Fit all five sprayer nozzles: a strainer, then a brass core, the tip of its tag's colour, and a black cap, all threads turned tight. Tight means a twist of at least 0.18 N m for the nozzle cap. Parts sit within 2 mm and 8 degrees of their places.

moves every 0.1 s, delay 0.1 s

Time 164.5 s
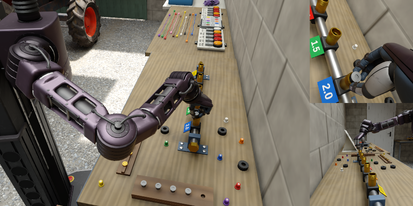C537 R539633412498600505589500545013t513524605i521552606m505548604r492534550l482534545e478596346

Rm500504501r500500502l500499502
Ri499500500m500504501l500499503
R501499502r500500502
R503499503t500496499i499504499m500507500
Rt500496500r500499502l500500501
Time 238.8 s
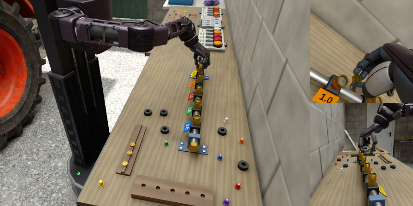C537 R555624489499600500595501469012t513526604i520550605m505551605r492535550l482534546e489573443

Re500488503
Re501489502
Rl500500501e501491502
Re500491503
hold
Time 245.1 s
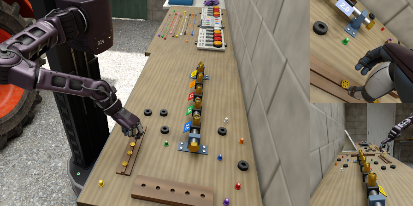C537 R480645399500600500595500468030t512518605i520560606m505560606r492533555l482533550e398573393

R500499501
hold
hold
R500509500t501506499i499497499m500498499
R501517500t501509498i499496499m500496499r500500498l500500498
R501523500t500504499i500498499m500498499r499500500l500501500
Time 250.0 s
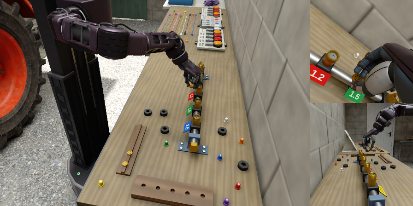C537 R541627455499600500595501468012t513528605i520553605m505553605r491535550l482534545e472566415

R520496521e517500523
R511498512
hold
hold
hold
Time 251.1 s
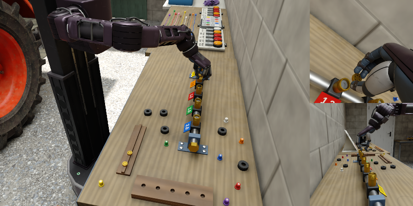C537 R550625464500600500595500468012t513528605i520553605m505553605r491535550l482534545e479566425

hold
R499511503499499500500
R498522503
R498522503
R499513501
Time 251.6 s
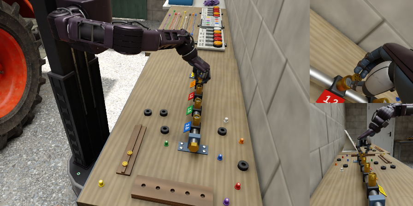C537 R549630464500600500595500469012t513528605i520553605m505553605r491535550l482534545e480568425

R499506501
R499504501t500504499
Rt500501500i500499500m500499500
Rt500499500i500501500m500501500
Rt500497500i500504500m500504500
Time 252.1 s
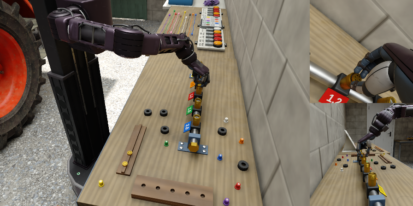C537 R549633464500600500595500469013t513527605i520553605m505552605r491535550l482534545e480571425

Rt500496500i500505500m500505500
hold
Rt500496500i500501500r500500502l500500501
Rr500499504l501499502
Rl501498503
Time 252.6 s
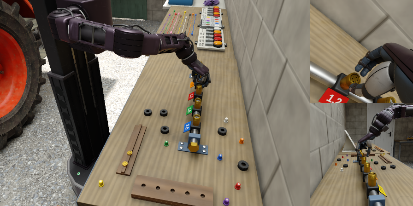C537 R549633464500600500595500469023t513522605i520558605m505557605r491535551l482534545e480571425

Rr500499503
Rl500500501
Rr500500502l500500501
Rl500500501
hold
R498496499t500497500i500503500m500503500l500500501
R494489496
R487486488l500501501
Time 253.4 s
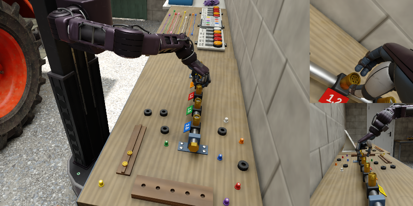C537 R549633464500600500595500469025t513521605i520558605m505558605r491534556l482532549e480571425

R478490478e481490475
R470496468e473490468
R464500462
R462503460
R462505460
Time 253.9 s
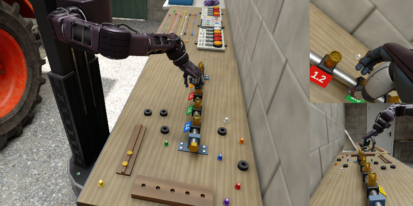C537 R538629452500600500595500469029t513518605i520560605m505560605r491534556l482533550e469567412

R462507460e457502469
R462508460e453501471
R461509460e450502474
R462509461e449505478
R462509460e448505482
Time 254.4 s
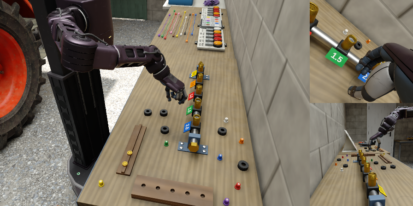C537 R519633432500600500595500469030t513518605i520560605m505560605r491534556l482533550e446568397

R463509460e448505486
R463510460e446505489
R462510460e448504494
R462511460e448505497
R463511460e451505499
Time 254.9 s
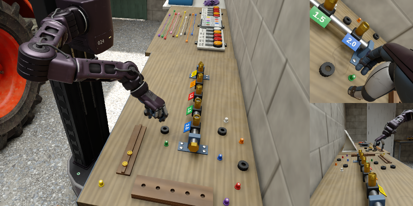C537 R499638411500600500595500469030t513518605i520560605m505560605r491534556l482533550e420570391

R464512461e454505502
R466511463e460504504
R471510469e468505506
R478508477e476505505
R487505487e486504504
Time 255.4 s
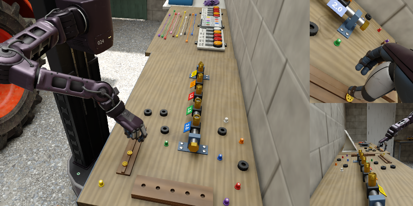C537 R482644393500600500595500469030t513518605i520560605m505560605r491534556l482533550e398572393

R495502494e493503502
hold
hold
hold
hold
hold
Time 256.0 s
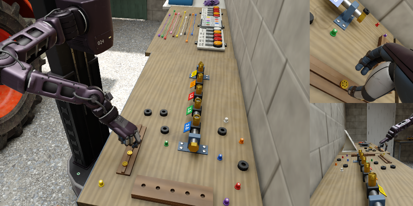C537 R478645389500600500595500469030t513518605i520560605m505560605r491534556l482533550e395574394

hold
R501499502
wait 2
R501500501
hold
R500502501t500502500i500499500m500499500
R500509501t500507499i500498500m500498500r500500499l501500499
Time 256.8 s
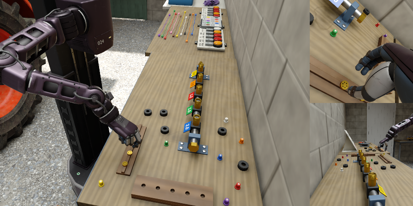C537 R479645389500600500595500469030t513518605i520560605m505560605r491534556l482533550e395574394

R500517501t500503500i500497500m500497500r500499500l501500500
R500522500t500505499i500499500m500498499r500500499
R500522500t500499500i500499500m500499500r500500501
R500517501
R500511501
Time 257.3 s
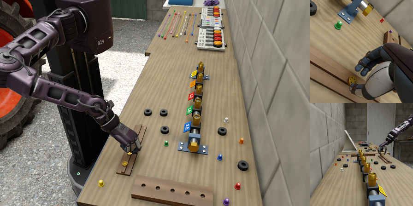C537 R478654389500600500595500469022t513523604i520558605m505558605r492534556l483533550e398576393

R500506501
R500503501t500499500r500500499
hold
R500500501
Rt500505500i500496500m500495500
hold
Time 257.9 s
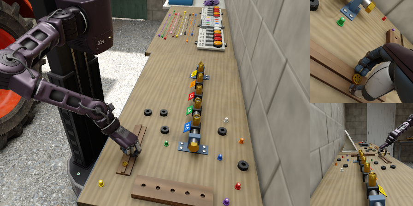C537 R478657389500600500595500469024t512521604i520557605m505558605r492534555l483533550e399577393

Ri500496500m500495500
Rt500504500i500496500m500495500
Rt500504500i500496500m500495500
Rt500499500i500495500m500499500
Rt500503499i500499500m500498499
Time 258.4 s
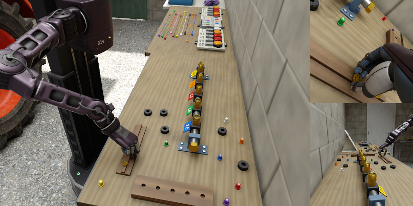C537 R478656389500600500595500469013t513526605i520552605m505551606r492534555l483533550e399577393

Rt501508498i500499499m500497498r500500498l500500499
Rt501508498i500500499l500500498
Ri500499499m500497499r500500497
Rt500505499i499498500l500500498
Rr500500498
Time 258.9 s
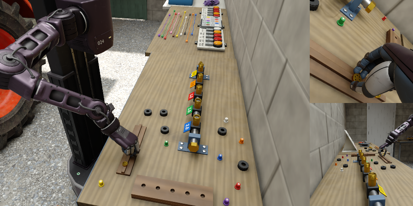C537 R478657389500600500595500469012t513527604i520552605m505552606r492534553l482533548e399577393

Rr500501498
hold
R503496503
R507488506i500497499l500501499
R516481513
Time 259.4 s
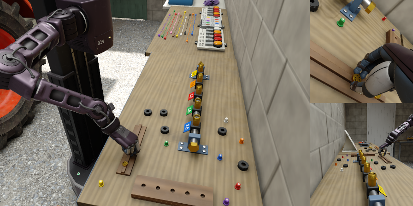C537 R479656389500600500595500469013t513527605i520552606m505551606r492535551l482533547e400577393

R527478522t500506498
R536477529
R542477533e540492496
R544477534r500500499l500500499
R544478535
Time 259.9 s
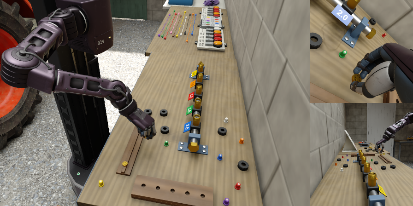C537 R495645401500600500595500469012t513527604i520552605m505551606r492535551l482534546e410574391

R543479535
R544479536m500496498
R544479536e550490511
R544480536e550488515
R544480536e548488518
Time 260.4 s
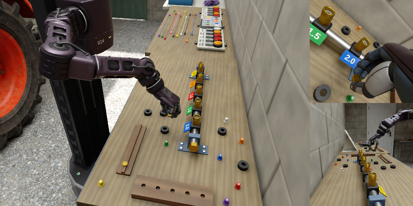C537 R517634418500600500595500469012t513527604i520551605m505551605r492535550l482534545e435571393

R544481535e547490522
R543481534
R541483534
R535487530
R527493523
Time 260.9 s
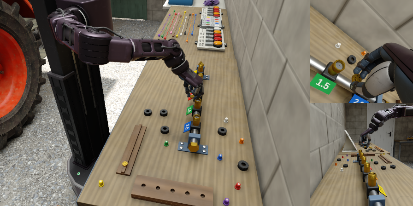C537 R539626434499600500595500469012t513527604i520551605m505551605r492535550l482534545e459566404

R516497514
R507499506
R501499502
hold
hold
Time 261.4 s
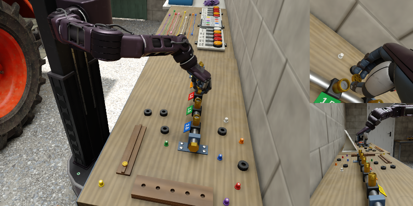C537 R545625438500600500595500469012t513527604i520551605m505551605r492535550l482534545e466566410

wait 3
R499499501
hold
R499499502
hold
hold
R499512502
R499523502
R499523501t500507498m500497499e502511501
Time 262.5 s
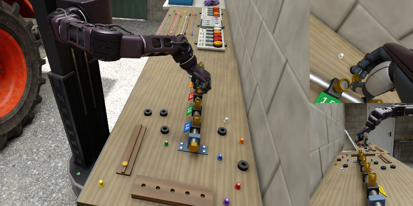C537 R544626439500600500595500469012t513527604i520551605m505551605r492535550l482534545e466566410

R500514501
R499506502
R499504502500501500500t500505499m500498499
Rt500502500i500499500m500499500
Rt500499500i500501500m500501500
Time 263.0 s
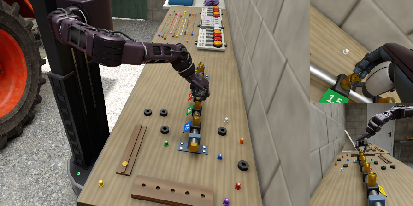C537 R544633439500600500595500469012t513527604i520551605m506551605r492535550l482534545e467570410

Rt500497500i500504500m500503500
Rt500496500i500505500m500505500
hold
Rm500504500
Ri500501500m500503500r500500501l500500501
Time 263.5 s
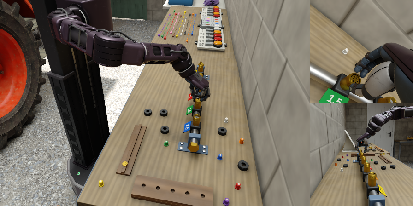C537 R544633439500600500595500468021t513523605i520556605m506555605r492535550l482534545e467570410

Rr500499502
Rr500498503l500500502
Rm500499500l500500502
Rm500499500r500500502
Rr500500502l500500501
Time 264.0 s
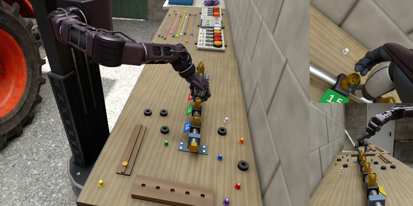C537 R544633439500600500595500468023t513522605i520557605m506557605r492533553l482534547e467570410

Rr500501503l501499502
R498496500t500497500i500503500m500503500l501499502
R494489497
R486486489
R476489480
R467496471e465495475
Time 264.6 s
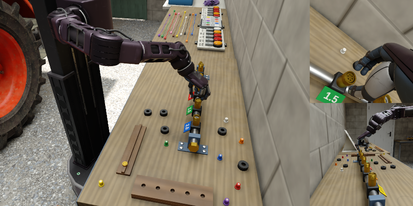C537 R542630437500600500595500468028t512519605i520560606m506560605r492534556l482533550e464568408

R462501466e459497474
R459505464e456500476
R459507464e453501478
R458509464
R459508464
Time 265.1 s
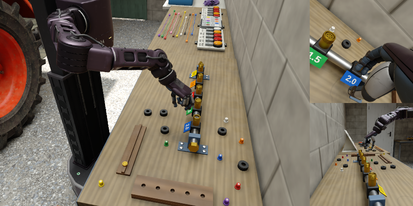C537 R523631420500600500595500468029t512519605i520560606m506560605r492534556l482533550e444568396

R458511464
R459511463
R459511463
R459512464e452504499
R459512464e455503500
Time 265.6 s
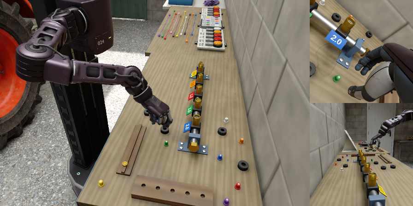C537 R503636401500600500595500468029t512519605i520560606m506560605r492534556l482533550e419571391

R459512464e458503502
R460513464
R462513466
R468511472
R477508479
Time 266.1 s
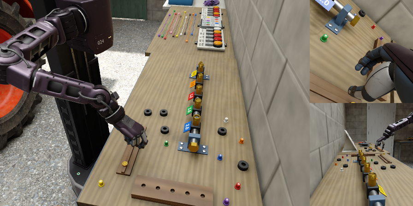C537 R482643383500600500595500468029t512519605i520560606m506560605r492534556l482533550e398573393

R486505487
R494502494
hold
R500500502
hold
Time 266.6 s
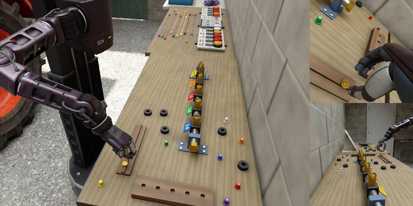C537 R475645377500600500595500468029t512519605i520560606m506560605r492534556l482533550e393574394

hold
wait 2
R501499501
R502499501
hold
R501500501
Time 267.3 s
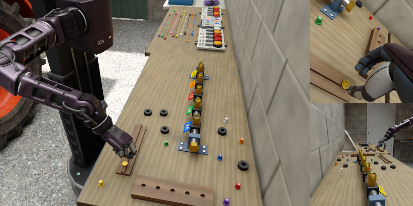C537 R475645377500600500595500468029t512519605i520560606m506560605r492534556l482533550e393574394

hold
hold
R500508500t500502500i500499500
R500517500t501507499i499497500m500498500r500500499
R500523500t500502500i500498500
R500522501t500505499i500497499
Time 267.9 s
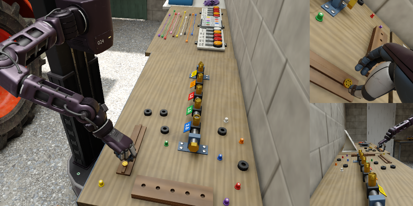C537 R475650377500600500595500468024t513522604i520558606m506559605r492534555l482533550e394574394

R500516501t500498500i500499500
R500510501
R500506501i500501500
R500504501t500499500r500500501
hold
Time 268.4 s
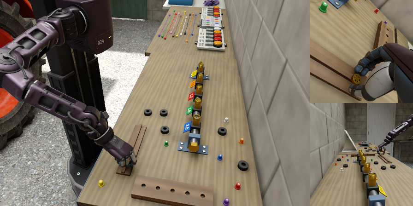C537 R475656377500600500595500468024t513521604i520557605m506558605r492534555l482533550e398576393

hold
Rt500504500i500496500m500495500
hold
Rt500504500i500496500m500495500
Rt500504500i500496500m500495500
Ri500496500m500495500
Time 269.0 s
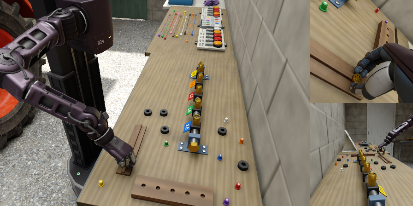C537 R475657377500600500595500468016t513525604i520554605m506553605r492534556l482533550e398576393

Rt500499500i500496500m500497500
Ri500495500m500501500
Rt500505499i500499500m500498499r500500499
Rt500509498m499496498r500500498l500500498
Rt500508499m499497499r500500497
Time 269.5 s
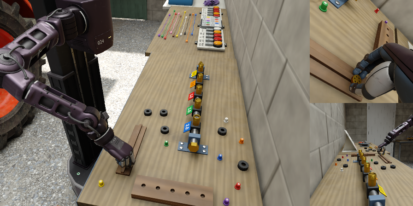C537 R475656377500600500595500468014t513524605i520549606m506551606r492534556l482533550e398576393

Ri499499499m500497499l500500498
Rt500505499i499498499r500500498l500500498
Rm500496499r500501498
Rl500501499
R503496502
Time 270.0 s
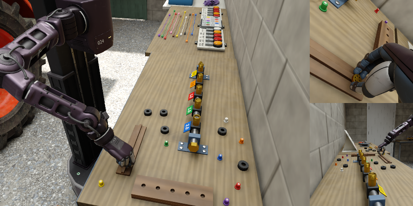C537 R475656377500600500595500468013t513526605i520551605m505551606r492534552l482533547e398576393

R506489504500502500500
R514482509500503500500
R523479515500505500500r500500499l500500499
R534477521500506500500
R541477525500506500500t500506498
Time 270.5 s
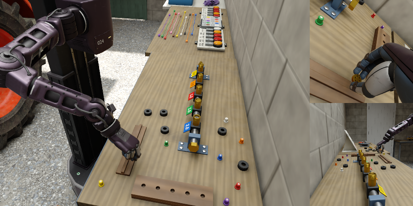C537 R482650380500600500593500464012t513526605i520551605m505551606r492535551l482534546e399575393

R544477526500506500500m500496498
R544478526500506500500i500497499e540492497
R543478526500506500500r500501499
R543478527499506500500
R544478527500506500500
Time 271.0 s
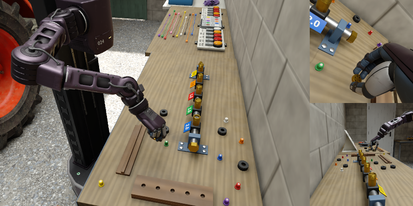C537 R503639392500600500589500454012t513526604i520550605m505551605r492535550l482534545e418573391

R544479527500506499500
R544480527500506500500
R544481528499506500500e548491515
R543481527499506500500e546488518
R540483525500506499500
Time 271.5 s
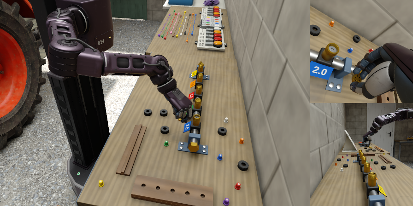C537 R525629405499600500583500445012t513526604i520550605m505551605r492535550l482534545e441569395

R533488521500506499500
R526492516500505499500
R516497511500503500500
R507499506
hold
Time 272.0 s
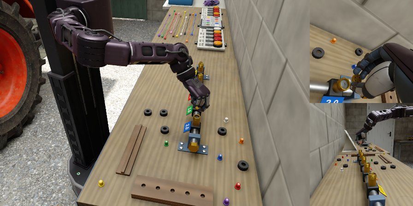C537 R539625413500600500579500438012t513526604i520550605m505551605r492535550l482534545e457567403

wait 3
R499499501
hold
hold
R499499501
hold
hold
R500512501
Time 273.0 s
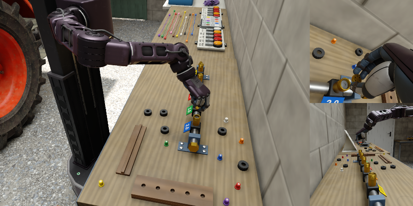C537 R539625413500600500579500438012t513526604i520550605m505551605r492535550l482534545e458567403

R500523502
R500523502
R500513502
R499506501
R499503502t500505499i499498500m500497499
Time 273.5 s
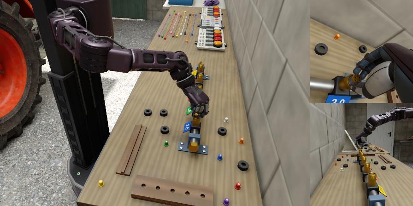C537 R539632413500600500579500438012t513526604i520550605m505551605r492535550l482534545e459571404

R499501501t500502500i500499500m500499500
Rt500499500i500501500m500501500
Rt500497500i500503500m500504500
Rt500496500i500505500m500505500
hold
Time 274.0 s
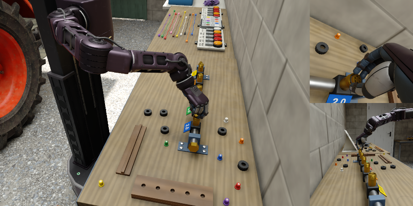C537 R539633413500600500579500438015t513524605i520552605m505552605r492535550l482534545e458572404

Rt500498500m500503500
Ri500502500m500503500r500499502l500500501
Rm500502500r500498503l501499502
Rl501499503
Rr500499503
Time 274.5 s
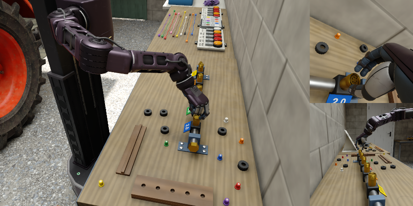C537 R539633413500600500579500438023t513521605i520556605m505557606r492534552l482533547e458572404

hold
Rl500500502
Rr500500501
Rr500500501
hold
R497496500t500499500i500501500m500501500
R493489497e493490496
R483487491i500501500
R471491482
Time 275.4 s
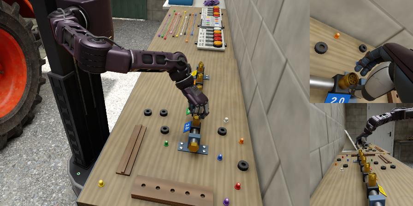C537 R538632412500600500579500439025t513521605i520557605m505558606r492533555l482533550e457571403

R461498475500501500500
R455503470
R452506469
R450508469e449501485
R451510469
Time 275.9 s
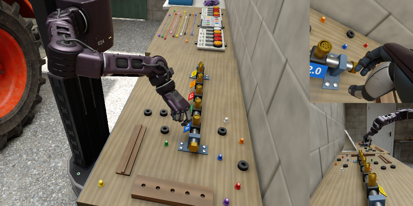C537 R519631400500600500578500438025t513520605i520558605m505558606r492533555l482533550e438570394

R452510469
R451512469
R452512469
R452513469
R452513469
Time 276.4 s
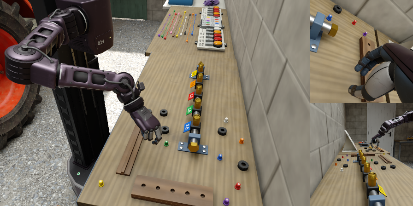C537 R495636384500600500578500438025t513520605i520558605m505558606r492533555l482533550e411572391

R452513470
R452513469
R454514470
R456514471
R463512476
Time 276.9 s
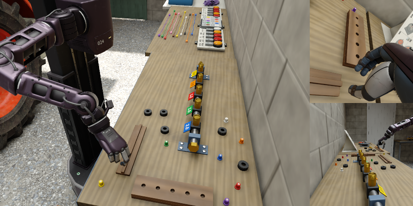C537 R470643369500600500578500438025t513520605i520558605m505558606r492533555l482533550e390575395

R471509481
R482505489
hold
R499501500
hold
